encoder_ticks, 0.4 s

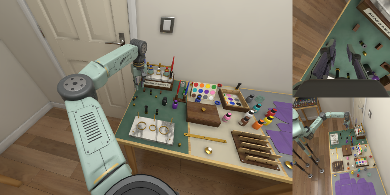R joints -34 103 90 73 80 92 124, 845 -35 93, 4 1 -100, 28 -96 0, 28. Torso joints 571. Base. Camera 239 -9 547, 73 -8 -68, -11 -99 0
1663,3216,3072,2883,2957,3097,3460,28,571,0,0,2048

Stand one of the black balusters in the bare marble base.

1653,3229,3086,2904,2960,3086,3247,28,571,0,0,2048
